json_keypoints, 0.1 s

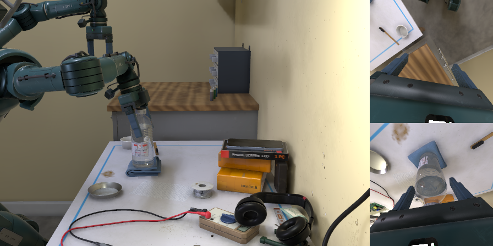R 352 -411 135, 15 -26 -95, 87 50 0, 88. L 481 -1 317, 0 0 -100, 0 100 0, 110. Camera -403 -1336 456, 69 68 -25, 70 -71 -1
{"right": {"points": [333.4, -379.2, 249.3, 305.4, -437.8, 134.9, 398.7, -384.2, 135.2]}, "left": {"points": [480.6, -1.1, 436.6, 480.6, 63.9, 316.6, 480.6, -66.1, 316.6]}}

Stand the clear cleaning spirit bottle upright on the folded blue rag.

{"right": {"points": [333.4, -379.2, 249.4, 305.4, -437.8, 135.0, 398.7, -384.2, 135.3]}}
